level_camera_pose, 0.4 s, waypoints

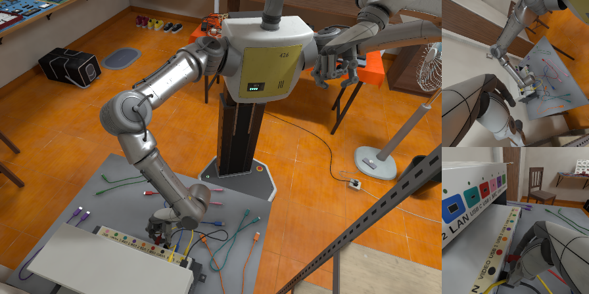R -178 866 304, -14 86 -50, -92 7 39, 1, tips 18 39 121, 19 64 123, 7 48 68, -11 46 61. L 301 356 513, 11 86 -49, 99 -8 8, 17, tips 16 -27 122, 17 -74 123, 7 -47 80, -11 -44 71. Base. Camera 923, 3 76 65, 100 -4 0
R456717326486586450408507539001t500500500i500500500m500500500r500500500 L575589378511586451599492508017t500500500i500500500m500500500r500500500 B500500500

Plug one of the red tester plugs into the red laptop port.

R456717326486588454408506539000t503530486i506472482r500500499 Lt499500500m500499500
